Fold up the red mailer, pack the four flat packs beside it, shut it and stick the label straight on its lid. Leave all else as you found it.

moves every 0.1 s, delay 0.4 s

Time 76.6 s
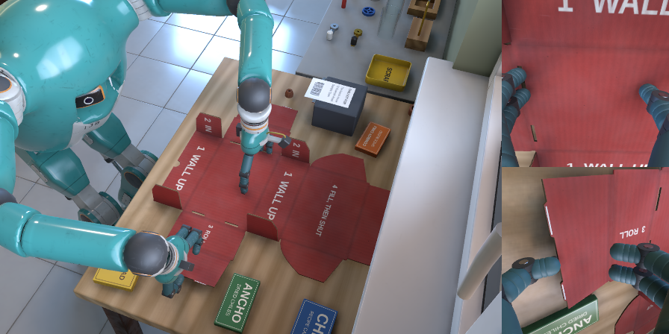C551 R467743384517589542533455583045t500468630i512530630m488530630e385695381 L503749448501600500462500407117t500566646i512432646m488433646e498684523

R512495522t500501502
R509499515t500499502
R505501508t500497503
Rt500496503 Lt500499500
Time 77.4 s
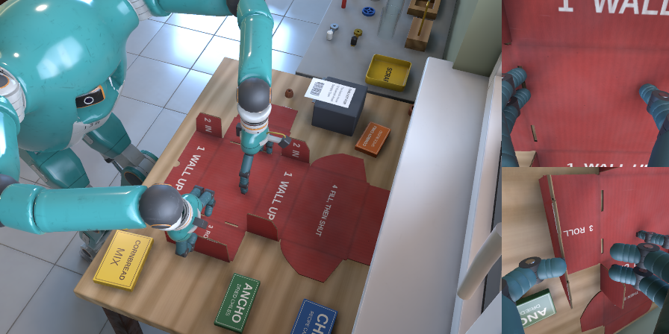C551 R473732399516589542533455583039t500474628i512530630m488530630e390690383 L503749448501600500462500407117t500567646i512432646m488433646e498684522

hold
Rt500495502
R501505498
R497508488t500495502
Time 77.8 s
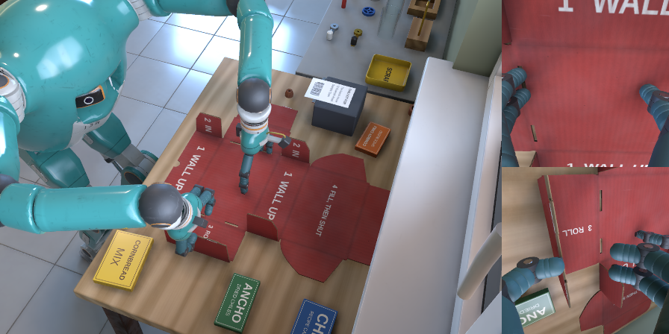C551 R473731399517589542533455583042t500471629i512530630m488530630e389690383 L503749448501600500462501407117t500567645i512432646m488433646e498684522

R492512476t500496503
R489516470t500496503
R489518471
R490522474e493506496 Lt500500501
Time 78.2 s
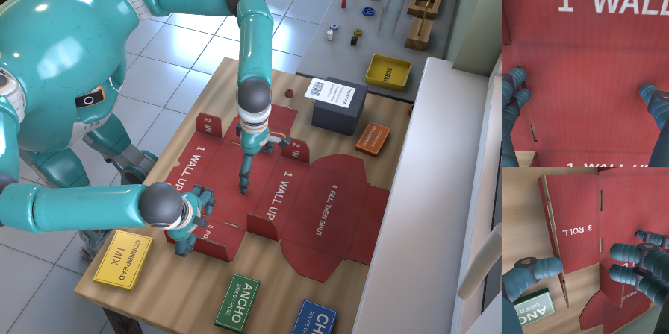C551 R473731398517589542533455583044t500469629i512530630m488530630e389690383 L503749448501600500462501407117t500567645i512432646m488433646e498684522

R492524479t500502499
R498523493t500503498
R504521507t500503498
R508514517 L501518502t500499500
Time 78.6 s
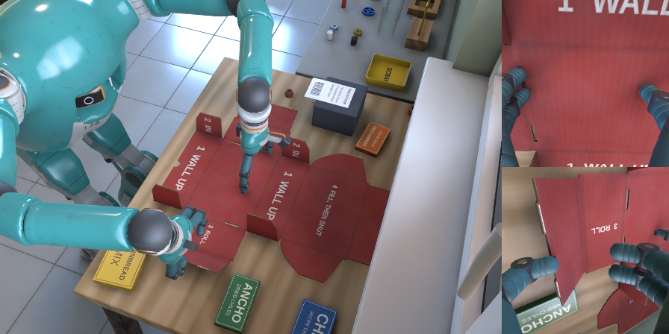C551 R469736388516589542533455583047t500466631i512530630m488530630e387693381 L503749448501600500462501407117t500567645i512432646m488433646e498684522

R510507521 Lt500498500i500502500
R510502521 Lm500502501
R510498520 Lt500499501
R509492517 Lt500499501i500502501
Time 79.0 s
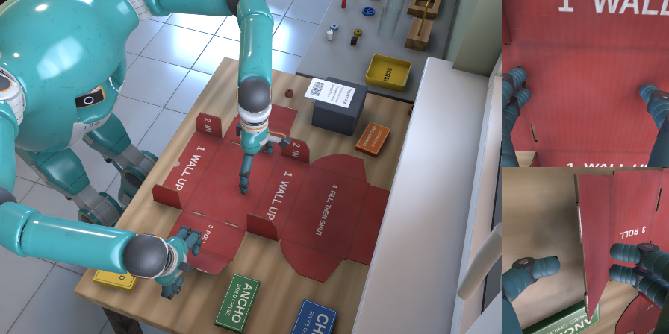C551 R467746384517589542533454583045t500468630i512530630m488530630e385696381 L503749448501600500462500407117t500567646i512433647m488433646e498683522

R508487514
R507481512e504488502 Lm500502501
R507476513t500501500
R509473516
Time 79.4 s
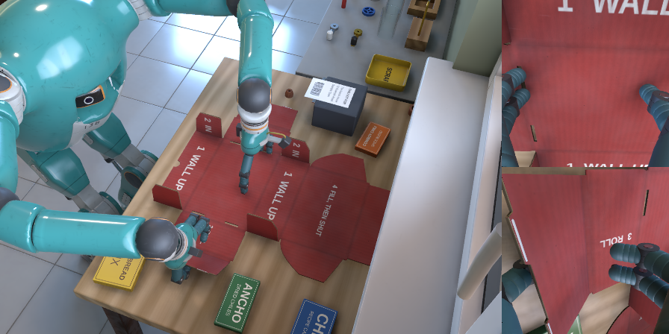C551 R470747393517589542533455583045t500468630i512530630m488530630e387696381 L503750448501600500462500407117t500567645i512432646m488433646e498684522

R511472521
R513475526t500502499
R514479530t500503499
R515485532e512491508
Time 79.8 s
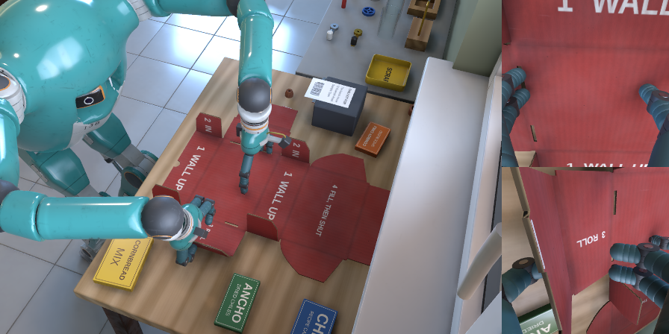C551 R473738399517589542533455583045t500468630i512530630m488530630e389692382 L503749448501600500462500407117t500566646i512432646m488433646e498684522

R515490533e514490509
R513496527
R510500519
R506501509
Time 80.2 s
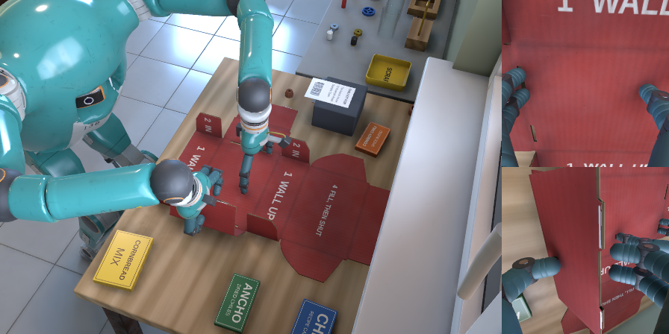C551 R477727410516589542533455583045t500468629i512530630m488530630e394688385 L503749448501600500462500407117t500566646i512432646m488433646e498684522

R503501502
hold
hold
R493503480
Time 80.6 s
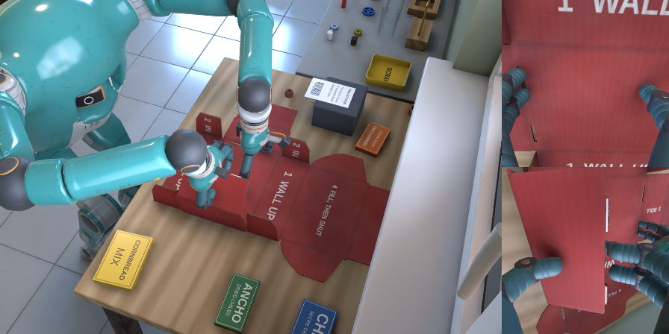C551 R482724422516590542534455583043t500470629i512530630m488530630e399685388 L503749448501600500462500407117t500566646i512432646m488433646e498684522

R485503460t500500501
R482500452t500499501
R483494455e483498493
R483487463t500499500e484492496
R480483473
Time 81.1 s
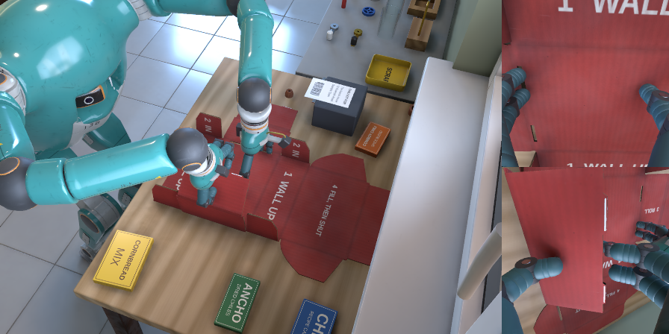C551 R481724420516589542533455583042t500470629i512530630m488530630e398686387 L503749448501600500462500407117t500567645i512432646m488433646e498684522

R473488492
R467495510 L501517503
R462501518500500500500
R462502520
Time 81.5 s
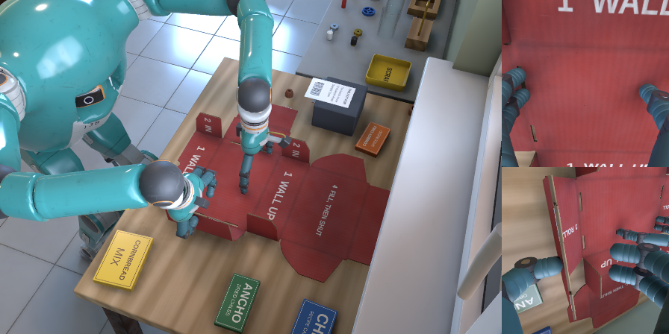C551 R473721401517589542533455583043t500470630i512530630m488530630e390685384 L503749448501600500462500407117t500566646i512432646m488433646e498684522

R465504522e462496496
R470507526e468494499
R480512532
R490516537
